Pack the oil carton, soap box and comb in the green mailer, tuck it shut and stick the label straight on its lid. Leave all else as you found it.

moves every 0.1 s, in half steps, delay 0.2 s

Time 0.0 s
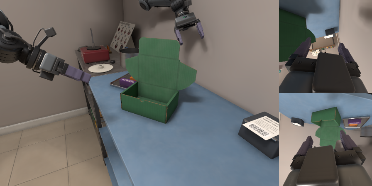C529 R453555374574558534443527577094e358460390 L564541451523572434596471503094e514496564

hold
R500494500 L500494500
R500480500e500480500 L500480500e500482500
R500466498e500466500 L500466500e500464500
R500460498e502460500 L502460500e500458500
R500470502e502468502 L500470500e498466500
R500482502e502482502 L500482500e498480500
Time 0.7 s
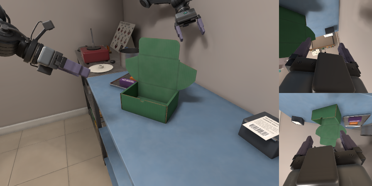C529 R453549374574558534443528577094e357454390 L564535451524572434596471503094e515490564

hold
hold
hold
hold
L500500500
B505497507
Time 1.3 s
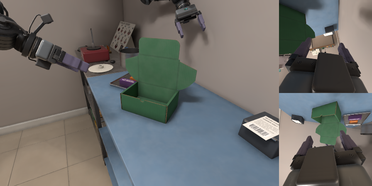C529 R453547374574558534443527577094e357452390 L564532451524572434596471503094e514487564

B517491520
B528486532
B530485535
B522488527
hold
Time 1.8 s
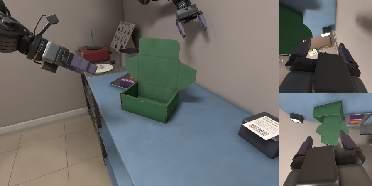C529 R463546366571558540437528572094e367452375 L568532451529572436595471511094e509487561

B501499501
B500500500
B501499502
B503499504
B504498505
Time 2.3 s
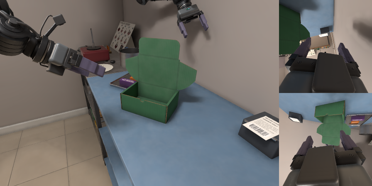C529 R466546364570558542435528571094e369452370 L569532452530572437595471513094e507487560

B505497506
B506497507
B507497508
B507496508
B507495509
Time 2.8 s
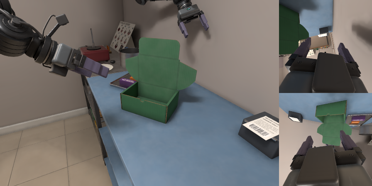C529 R470547363569558544433528569094e373452366 L570532453532572438595471515094e506487559

B508495510
B509496510
B509496510
B509495511
B509495511
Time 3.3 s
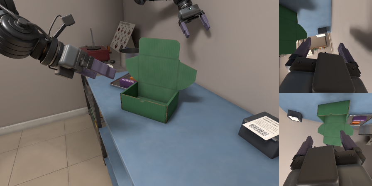C529 R475547359567558546430528566094e378452359 L572532453534572439594471519094e503487557

B509495511
B509495511
B509495511
B509495511
B509495511
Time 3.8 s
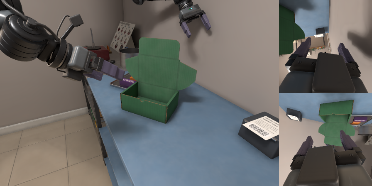C529 R480547356565558549428527563094e384452352 L573532454537572441593471523094e501487555

B508495510
B508496509
B507496509
B507497508
B506497507
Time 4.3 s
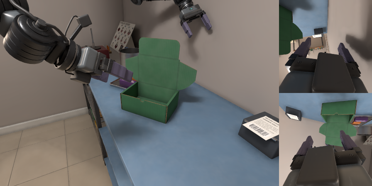C529 R486546353563558551425528561094e389452345 L575532455539572442592471526094e498487553

B505497506
B504497506
B504498505
B503499503
B502499502
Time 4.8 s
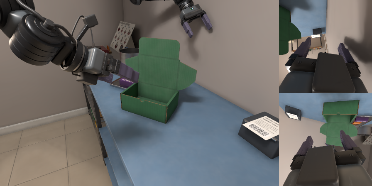C529 R489547352562558553424527559094e393452342 L576532456540572443591471529094e497487551

hold
hold
B501500501
B502499502
B502498503
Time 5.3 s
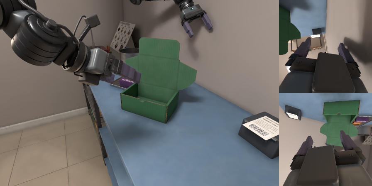C529 R490547352562558553424527559094e394452341 L576532456541572443591471529094e497487551

B503498504
B504498505
B504498505
B504498505
B504498505
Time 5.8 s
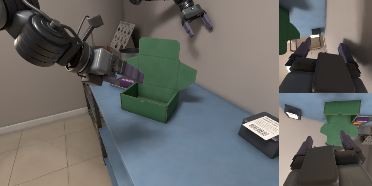C529 R492546351561558554423528557094e396452338 L577532456542572444591471531094e496487550

B504498505
B504498504
B503498503
B502498503
hold
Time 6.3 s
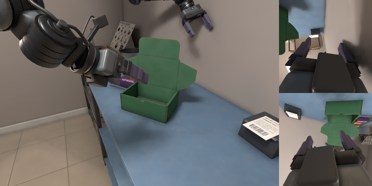C529 R495546350560558555422528556094e399452336 L577532456542572445590471532094e495487549

B501500501
hold
hold
hold
hold
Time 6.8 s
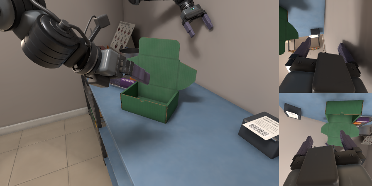C529 R495547350560558555422527556094e399452335 L577532456543572445590471532094e495487549

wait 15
R498502504504504506460 L496500500496494502460
R499506510509512513460 L490502501490486507460
R496512520516522523460 L478506504481476513460
R492518531520528531500 L472506504473468518500
R491520535523532536500 L468506502472462522460
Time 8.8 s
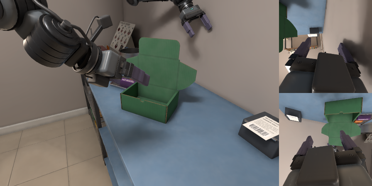C529 R494548353559561554426512567093e398452335 L574533457545569444586482547080e489489548

R493518535525534538460 L466504503470460524471e424526478
R493520535527536538461 L468504502468462525500e424522474
R491522535527536538500 L468506500468462527500e432516473
R493520535525536538500 L470502500468464529500e440512475
R493520535523538538500 L470500498466466531500e446512474
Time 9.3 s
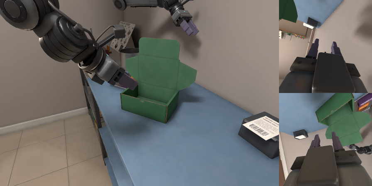C529 R492554361553568551452474584032e397456336 L566534458550564442566515574044e469495543

R493520537521540537500 L468502498468466533500
R493520535521540537500 L470502496469466535500
R492518533521540537500 L471500494469470536500
R493520535521542537500 L473498494469470536500
R491520537521544535500 L473498494471470538500
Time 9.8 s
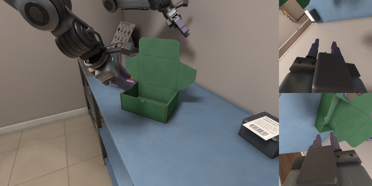C529 R490559371546575547499447585032e397461339 L558534457549562438529555578044e457497536

R491520535519542535500 L473498492471472540500e482504479
R493520535519542535500 L475498492473472540500e489506481
R495518535517544533500 L477498492475474542500e495506486
R489520535517546533500 L475498492475474544500
R492520533515546533500 L479496490477474546500
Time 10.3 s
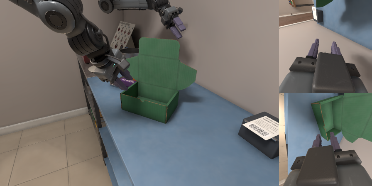C529 R488565381539581544550441564032e398467342 L550534455543562435483577562044e453499531

R491520535515546533500 L479498490479474546500
R493518537515548533500 L483498489481472546500
R491520535513548533500 L481500489484472547500
R492520533512548531500 L483500489486472547500
R493520535510550529500 L485502491488470549500
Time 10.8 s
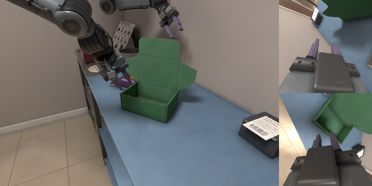C529 R485570391531586539587457524032e399475348 L545533452532566432437568536044e456500530

R491520535510550529500 L485504491490468549500e533504506
R491518535510550529500 L491506493494466547500e535500515
R492518533508550529500 L493508492497464544500e540494525
R492518533506548528500 L494512494499462542500e538492523
R492518533506544526500 L494514498501460538500e534492521
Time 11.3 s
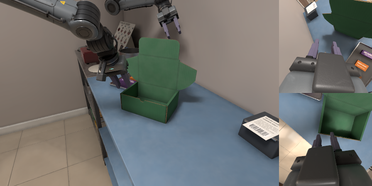C529 R483575400524591534596484476032e401482355 L541535449523573435406535506044e464500532

R494514523506534520500 L496518500503456534500e525494516
R495508514505520512500 L500522504504452532500e508502495
R498502504502510506500 L502526506506450526500
L504528506506448520500
L509532509505446514500
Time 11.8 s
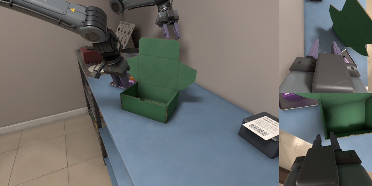C529 R482578405519593533587500450032e403486360 L541540450524582447406505465044e468500533

L511534511507446508500
L509532513504450502500
L507528515504456498500
L507524517504464496500
L505518514502472496500
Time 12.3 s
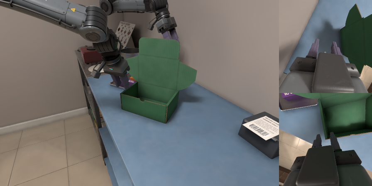C529 R481578405518593533587500450032e403486360 L543549453539585466433501426044e453500528

L503512510502480498500
hold
hold
hold
R502514506
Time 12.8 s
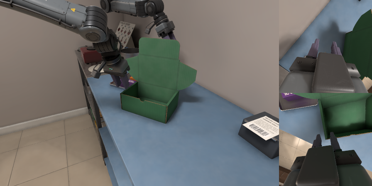C529 R482578405519593533587500450032e403486360 L544552455545585474445503416044e455499532

R505528512
R507540515
R511544515
R509542515
R507538515500500500468
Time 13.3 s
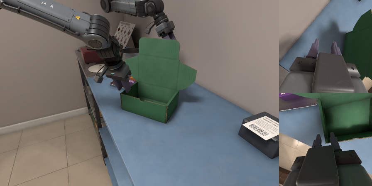C529 R483587408518593533587500450032e407489365 L544552455545585474445503416044e455499533

R505528510
R504514504
R502506500
hold
hold
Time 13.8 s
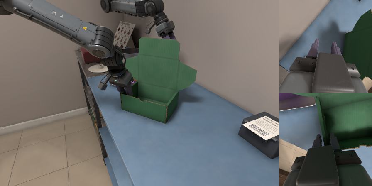C529 R484593411518593533587500450014e410491369 L544552455545585474445503417044e455499533

hold
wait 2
R502500504500506500500
R507500510500512500500
R511500515500524500500
R515500519500532500500e487512511
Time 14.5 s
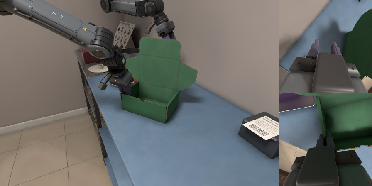C529 R485593411520593532585500447013e409491370 L544552455545585474445503417044e455499533

R518500521500536500500
R522500520500538500500
R524500522500538500500
R524500524500538498500
R524500526500538498500
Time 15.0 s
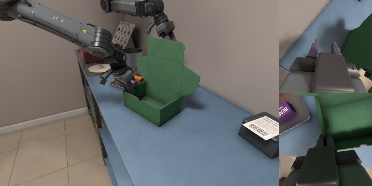C529 R490593417529593523562501421013e406496376 L544552455545585474445503417044e455499533

R526500526500536500500
R528500524500536500500
R530500522500538500500
R529500518498538498500
R527500516498534498500
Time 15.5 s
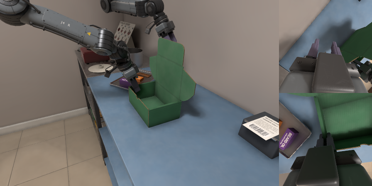C529 R498593424535593512529501404013e406500386 L544552455545585474445503417044e455499533

R521500512500526500500
R515500507500516500517
R508500501500508498500
hold
hold
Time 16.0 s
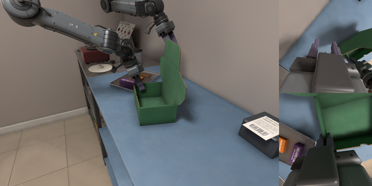C529 R503593426537593503508500400013e409502393 L544552455545585474445503417044e455499533

hold
hold
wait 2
R496490500
R490478499
R482460497e478500476
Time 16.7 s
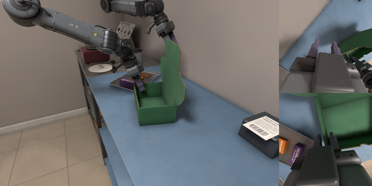C529 R503592427538593503508500400030e408502392 L544552455545585474445503417044e455499533

R478444498
R480434498
R482438499
R490462499
hold
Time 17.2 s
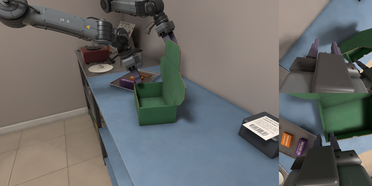C529 R497577426538593503508500400030e399502386 L544552455545585474445503417044e455499532

R502500500
hold
hold
hold
B500498503
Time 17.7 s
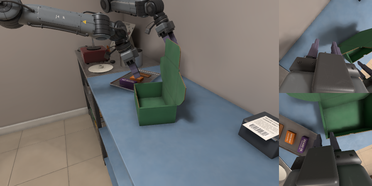C529 R497576426538593503508500400030e399502386 L544552455545585474445503417044e455499533

B502492510
R498500500 B504483521
B506473533
B507465544
B509458553
B511453561
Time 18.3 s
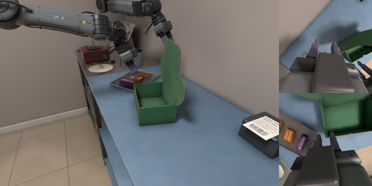C529 R495576425537593506516500401030e400502375 L539552457547585477452503413044e441499526

B513448567
B515444572
B515441575
B515440576
B515441576
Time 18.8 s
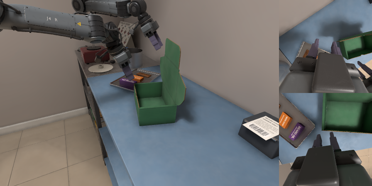C529 R487576418534593516543500410030e409502346 L520552462551585491478503402044e409499503

B515443574
B514445570
B512449564
B511455558
B509462549
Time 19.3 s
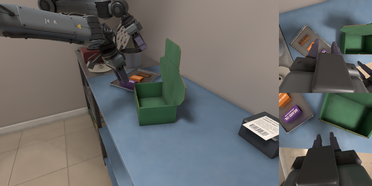C529 R481576411529593524564500423030e425502319 L503552461552585504503503400044e383499470

R502498502500500500500 B507469539
B505477529
B503486518
R500500504 B501495507
hold
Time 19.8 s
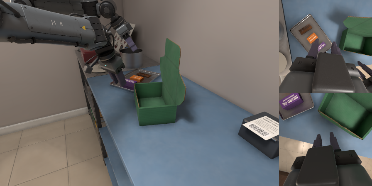C529 R479576405525593528575500434030e437502308 L492552458551585512519503402044e374499451

hold
hold
hold
hold
R501496486500504500514 L505512512500506502520
